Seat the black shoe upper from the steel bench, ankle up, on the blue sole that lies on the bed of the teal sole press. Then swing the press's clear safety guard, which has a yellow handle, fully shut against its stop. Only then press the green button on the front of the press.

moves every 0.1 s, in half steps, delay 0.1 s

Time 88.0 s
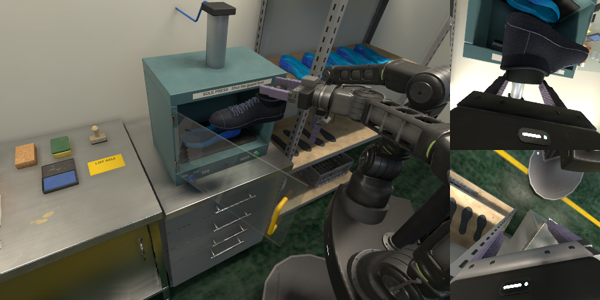C542 R608662467500600500473500404110e637565393 L540591428426518565434499425075e604565301

L486598516499488502500e477504568
L488596516501490502500
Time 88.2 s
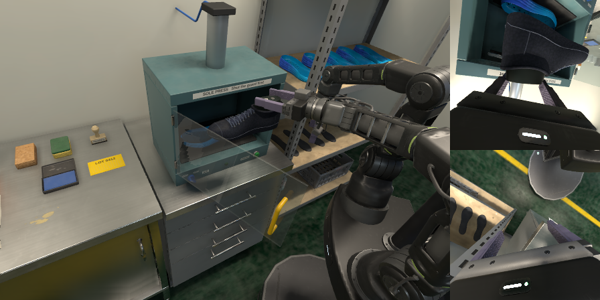C542 R608662467500600500473500404110e637565393 L538603430423518562437499422075e601566308

L489586513501490502500
L490574509499490502500
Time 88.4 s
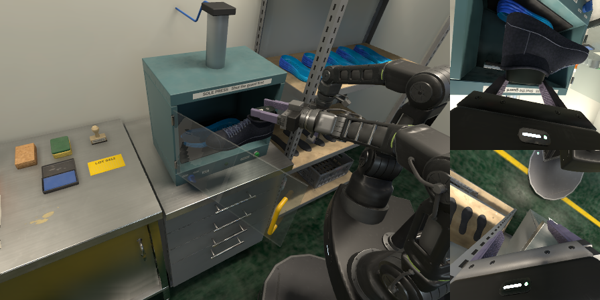C542 R608662467500600500473500404110e637565393 L537614433421518559440499420075e599567316

L493550506
L499528502
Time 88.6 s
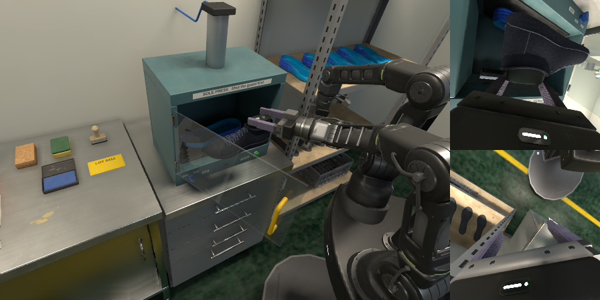C542 R608662467500600500473500404110e637565393 L535623434419518556443499418075e596568323

L499510498500498500500
hold
